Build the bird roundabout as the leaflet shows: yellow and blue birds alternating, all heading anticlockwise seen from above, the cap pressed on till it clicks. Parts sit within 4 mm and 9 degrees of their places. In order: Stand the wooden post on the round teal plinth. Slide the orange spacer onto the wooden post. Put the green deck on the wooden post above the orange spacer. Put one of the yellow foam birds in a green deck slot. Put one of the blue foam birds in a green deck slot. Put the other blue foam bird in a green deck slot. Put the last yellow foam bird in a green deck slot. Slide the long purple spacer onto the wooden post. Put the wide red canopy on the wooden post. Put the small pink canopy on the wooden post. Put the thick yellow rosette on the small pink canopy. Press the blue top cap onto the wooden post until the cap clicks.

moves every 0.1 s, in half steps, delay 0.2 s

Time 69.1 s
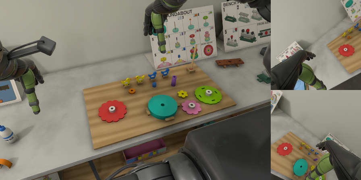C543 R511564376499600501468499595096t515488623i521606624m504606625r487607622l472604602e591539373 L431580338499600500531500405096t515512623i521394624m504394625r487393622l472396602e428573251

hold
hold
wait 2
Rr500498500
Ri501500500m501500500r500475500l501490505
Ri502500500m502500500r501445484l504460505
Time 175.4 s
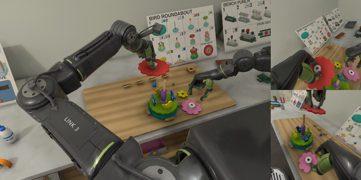C543 R561640392475593472424500566023t515521624i515573625m506543574r490540566l479539559e663588364 L513605404536593494481501402011t515472624i515437625m507455562r490457556l478458551e443574324

hold
hold
hold
L512500478
L524500460
R499498496 L534500445t499493498i501508498
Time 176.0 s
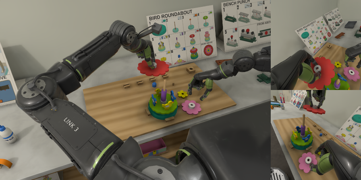C543 R561640392475593472425500566023t515521624i515573625m506543574r490540566l479539559e663588364 L513605404537593494481501402011t515472624i515437625m507455562r490457556l478458551e443574324

L537502440498500501500
L532502445e496490493
L526502460e499488496
L514504477500502500500e499494498
L506506490e503504503
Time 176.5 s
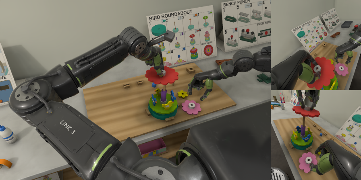C543 R561640391475593472425500566023t515521624i515573625m506543574r490540566l479539559e663588364 L521606391536593493481500402011t514472624i515437625m507455562r490457556l478458551e441573321

L499508496t502493499
L499510498
L499510498
R499498498 L499508498
L499504496
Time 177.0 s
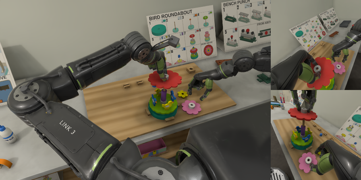C543 R561640392475593472424500566023t515521624i515573625m506543574r490540566l479539559e663588364 L523609388536593493480500402010t515472624i515438625m507455562r490457556l478458551e440573321

L499504496
hold
hold
hold
R493516491t500497500i500503500 L499516498
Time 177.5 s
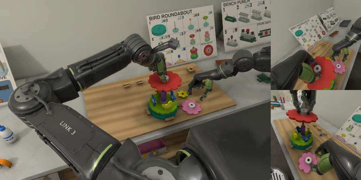C543 R561640392475593472424500566023t515521624i515573625m506543574r490540566l479539559e663588364 L523610388536593493480500402012t515473624i515437625m507455562r490457556l478458551e440574321

R488534487 L499536498
R487542485 L501548498
R488538487 L502548499501500502500
R490530488502502499500 L502536499
R493520490 L499522498
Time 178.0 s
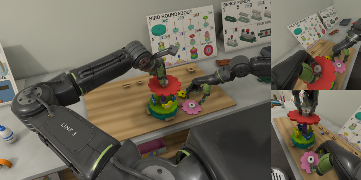C543 R559647390475593472424500566027t515518624i515576625m506543574r490540566l479539559e662591365 L524617388536593493480500402013t515474624i515436625m507455562r490457556l478458551e440578321

R496510493500500500500 L499510496
R499502496
hold
Rt499499500
hold
